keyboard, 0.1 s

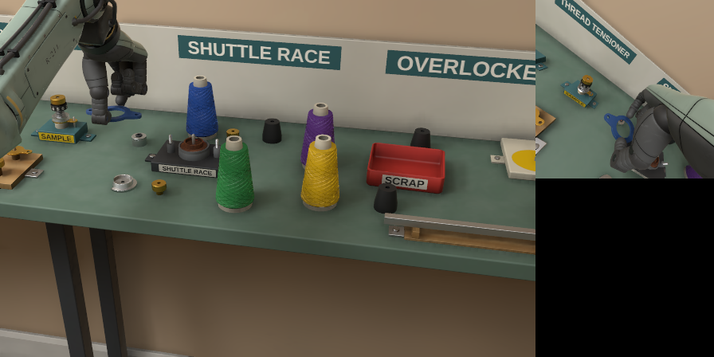R -245 461 1006, 1 100 0, 19 0 98, 29, tips 22 23 131, 22 89 131, 8 54 76, -14 52 68. Camera 546, 0 50 87, 100 -1 0

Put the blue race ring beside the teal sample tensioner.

> a11 f16 w1 x15
